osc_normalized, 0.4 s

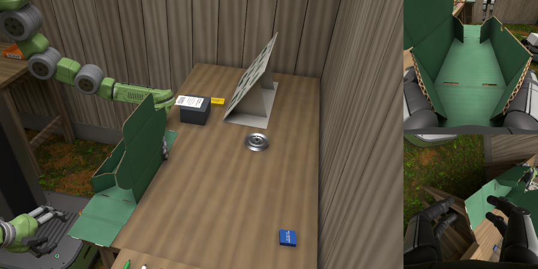R 438 -357 837, 20 68 -71, 21 68 71, 60, tips 18 -38 146, 18 38 146, -18 38 147, -18 -38 146. L 556 51 805, -6 -93 -37, -100 7 0, 126, tips 18 83 140, 18 -85 138, -18 -83 140, -18 83 140. Base. Camera 973 -842 1640, -17 77 -61, 98 21 0

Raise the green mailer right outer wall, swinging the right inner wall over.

[0.001, -0.155, -0.424, 0.187, -0.064, -0.008, 0.04, 0.000, 0.000, 0.000, 0.000, 0.000, 0.000, 0.000, 0.000, 0.000, 0.000, 0.000, 0.000, 0.000, -0.001, 0.000, 0.000, 0.000, 0.000, -1.00, 0.000, 0.007, -0.006, 0.000, -0.011, -0.005, 0.000, -0.031, -0.006, 0.000, 0.026, -0.006, 0.000, 0.000, 0.000]
